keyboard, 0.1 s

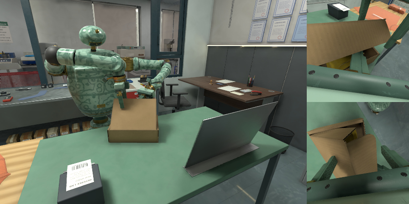R -167 299 825, 9 99 7, -3 -6 100, 110. L -96 324 870, -54 39 -75, -81 -1 58, 0. Base. Camera 475, 0 34 94, 100 -1 0

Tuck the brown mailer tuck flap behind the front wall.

R> r3 s1 i4 x1 L> a1 f1 w2
